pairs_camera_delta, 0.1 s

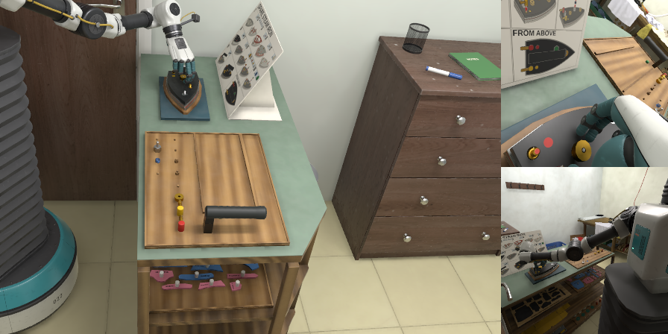R -235 -321 1843, -14 78 61, 57 57 -59, 35, tips 15 22 125, 23 72 125, 6 72 125, -10 40 66, -22 40 58. Base. Camera 979, 13 -78 -61

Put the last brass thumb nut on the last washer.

position x=+1 y=-3 z=-4 grip=-1 thumb thumb_x=+0 thumb_y=+0 thumb_z=+0 index index_x=+0 index_y=+0 index_z=+0 middle middle_x=+0 middle_y=+0 middle_z=+0 ring ring_x=+0 ring_y=+0 ring_z=+0 little little_x=+0 little_y=+0 little_z=+1 | base forward=+0 left=+0 turn_left=+0.0
